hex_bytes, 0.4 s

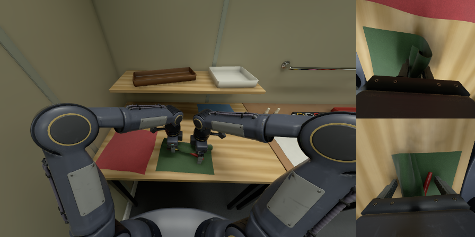R 101 535 337, 0 100 0, -2 0 -100, 101. L -25 535 363, -1 100 0, 3 0 100, 30. Base. Head 0 42. Camera 549, 0 67 74, 100 0 0

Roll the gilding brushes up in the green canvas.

7FE7D18027F67FF7FE1B6800800800800800800C00800800800800800
